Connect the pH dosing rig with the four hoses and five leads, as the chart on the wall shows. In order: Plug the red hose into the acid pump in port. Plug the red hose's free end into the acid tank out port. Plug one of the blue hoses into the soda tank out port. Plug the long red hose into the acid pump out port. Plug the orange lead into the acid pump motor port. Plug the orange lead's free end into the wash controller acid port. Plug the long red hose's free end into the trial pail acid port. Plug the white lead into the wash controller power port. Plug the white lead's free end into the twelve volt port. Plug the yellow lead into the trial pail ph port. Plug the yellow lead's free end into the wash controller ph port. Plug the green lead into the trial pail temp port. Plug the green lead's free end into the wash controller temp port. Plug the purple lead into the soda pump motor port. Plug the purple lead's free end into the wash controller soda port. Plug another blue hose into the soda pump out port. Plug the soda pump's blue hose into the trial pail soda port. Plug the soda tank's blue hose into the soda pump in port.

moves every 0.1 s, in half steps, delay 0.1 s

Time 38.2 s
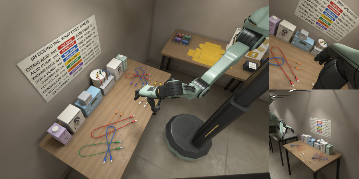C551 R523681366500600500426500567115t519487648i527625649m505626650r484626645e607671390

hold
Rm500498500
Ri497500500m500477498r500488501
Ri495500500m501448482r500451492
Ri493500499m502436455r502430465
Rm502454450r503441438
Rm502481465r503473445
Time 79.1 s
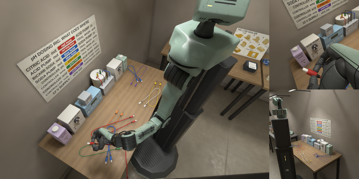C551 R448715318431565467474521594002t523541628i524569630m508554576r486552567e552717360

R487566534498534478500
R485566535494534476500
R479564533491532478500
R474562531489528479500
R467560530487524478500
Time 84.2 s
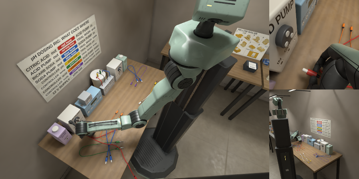C551 R418769352457588479551542575003t523540629i525569630m508554576r486551568e514707355

Ri501494497
Rt501504498i501496498
hold
R492500504500498500500i500496498m500499501
R476500512500494500500t501504499r500499501
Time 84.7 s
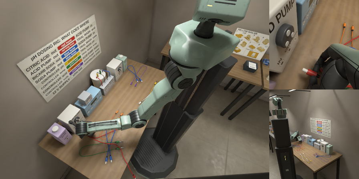C551 R417770353457588480551542575003t523540629i525569630m508554576r486552567e514707355

R463502520498490499500
R459502523499490497500
R464500521501492498500t501505498
R470498517500496500500t501506498i501495498
R481500510t501505498i501496498
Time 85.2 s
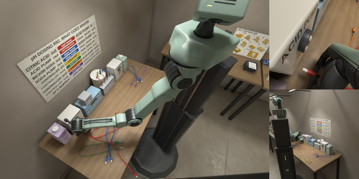C551 R409771357460588476545542579002t523540629i524569630m508553577r486551568e506704357

R492500504
hold
hold
hold
R496498500
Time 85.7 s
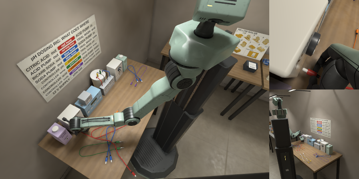C551 R406771359460588476545542579002t523540629i525569630m508553577r486551568e504702357

R491498501
R488498504
R486500508
R491500507
hold
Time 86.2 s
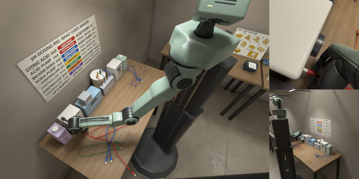C551 R404770359460588476545542579002t523540629i525569630m508553577r486551568e501701357

Rt501505498i501495498
Rt501506497i501494497r500500499
Rt501509496i501492496
Rt502514493i502486492m500500501r500500501
Rt503521489i504481488r500500501
